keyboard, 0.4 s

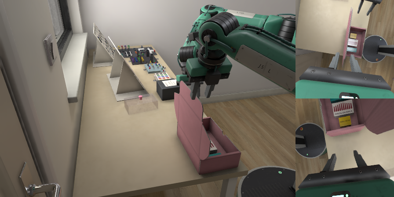R 182 515 909, 5 95 -32, -98 -2 -20, 58. L 149 320 604, -6 95 31, 98 0 20, 35. Base. Camera 625, -1 48 88, 100 3 0

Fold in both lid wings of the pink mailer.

R> a39 r60 s3 k1 x6 L> a1 f2 w1
